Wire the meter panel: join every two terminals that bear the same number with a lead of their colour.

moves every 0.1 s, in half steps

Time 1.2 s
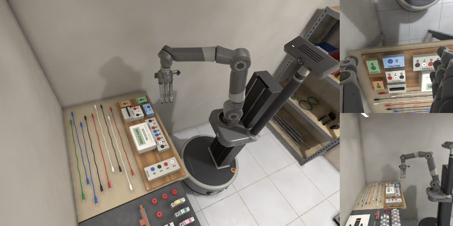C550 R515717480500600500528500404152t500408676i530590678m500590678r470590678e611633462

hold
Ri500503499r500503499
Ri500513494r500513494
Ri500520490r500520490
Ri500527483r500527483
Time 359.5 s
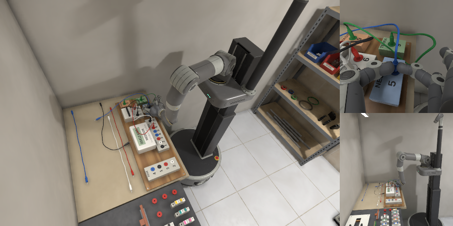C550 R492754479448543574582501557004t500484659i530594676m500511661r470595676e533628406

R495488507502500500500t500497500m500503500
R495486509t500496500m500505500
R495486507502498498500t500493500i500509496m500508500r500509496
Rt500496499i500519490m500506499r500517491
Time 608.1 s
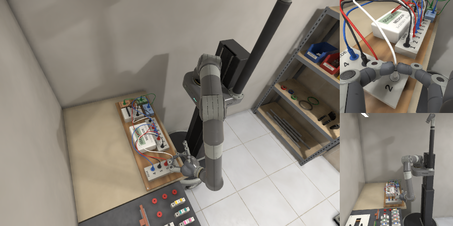C550 R535751374431542558564500577002t500485659i530620661m500510660r470622659e561633372

Ri500492506m500486492r500491507
Rt500509495i500493505m500488493r500491507
Ri500496503m500488493r500492506
Ri500499500r500492505
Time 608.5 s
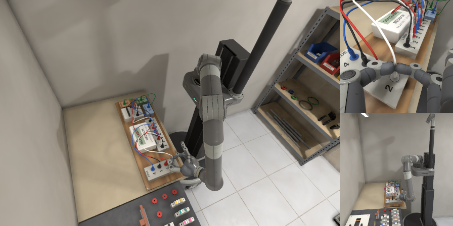C550 R535751374431542558564500577000t500485659i530608671m500509660r470611668e561633372

R502502500i500501499r500493505
R502508500r500494504
R500514500500500500500
R500518500i500504498r500499500
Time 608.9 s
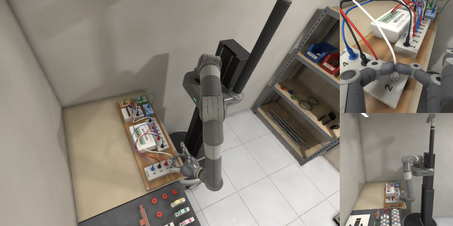C550 R535752374431542558564500576000t500485659i530604673m500509660r470605672e561634372

R500520500
R500520500r500499501
R500526500i500501499r500495502
Ri500499500r500497502
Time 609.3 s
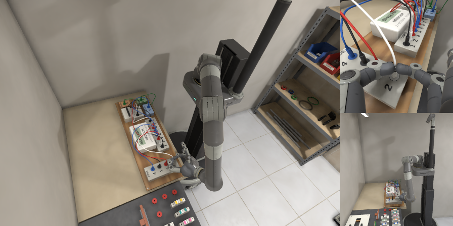C550 R535752375431542559565501576000t500485658i530607671m500508658r470603673e562635372

R500526498i500498501r500500499
Ri500496502r500498501
Ri500495503r500498501
R500524498i500496502r500497501
R498512500t500502497i500504498m500496498r500505497
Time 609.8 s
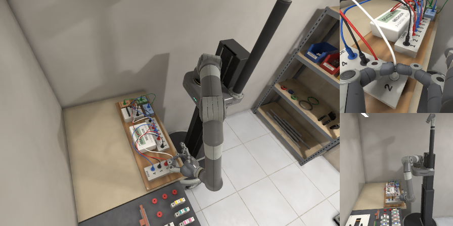C550 R535753375431542559565501576000t500485658i530602673m500509658r470600674e561635372

R498500500t500491501i500514491m500511502r500515491
R498498500t500483501i500515490m500521502r500522485
R500498500t500482502i500512491m500523502r500519486
R510494487i500510492m500514501r500511491e502506498
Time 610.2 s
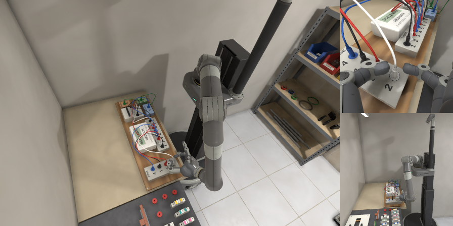C550 R535752375431542558564500577030t500472659i530617664m500526660r470620661e562634372

R523490469t500494501i500508493m500505500
R534484453t500498500
R542476442t500500499
R547462437i500503497
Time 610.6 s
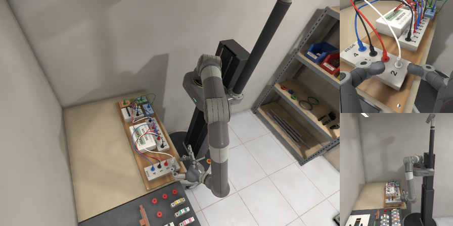C550 R542749365431542558564500577041t500467658i530622660m500531660r470624657e568635371

R547450435i500504496
R544440438
R541434444
R534438455
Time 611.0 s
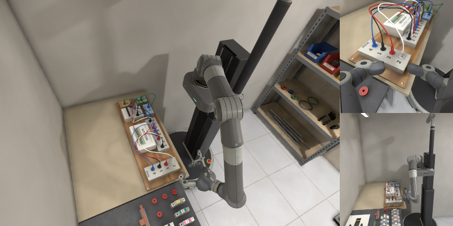C550 R553736351431543558564500577041t500467658i530622660m500531660r470624657e578632372

R526444466
R518456477
R511468483e510490504
R505484493e502498500
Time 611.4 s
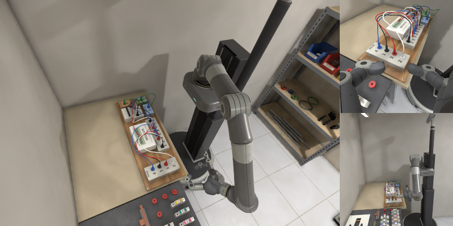C550 R557725345431543558564500577041t500467658i530622660m500531660r470624657e583628373

hold
hold
R500500500
hold
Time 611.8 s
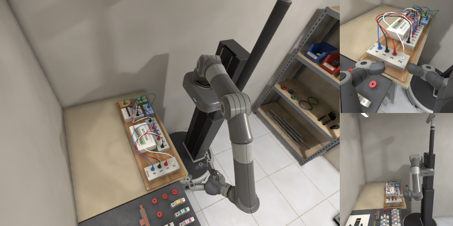C550 R557725344431542558564500577041t500467658i530622660m500531660r470624657e583628373

hold
hold
hold
hold
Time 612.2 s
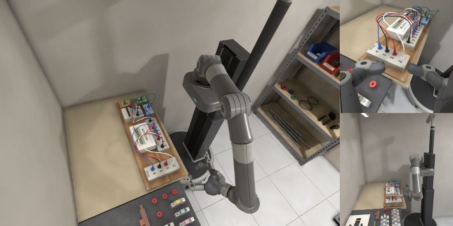C550 R557725344431542558564500577041t500467658i530622660m500531660r470624657e583628373

hold
hold
hold
hold
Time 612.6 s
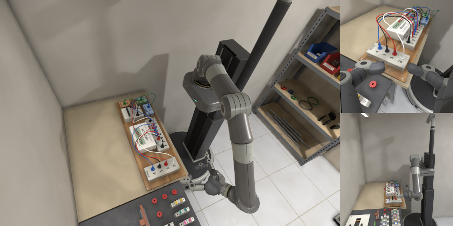C550 R557725344431542558564500577041t500467658i530622660m500531660r470624657e583628373

done
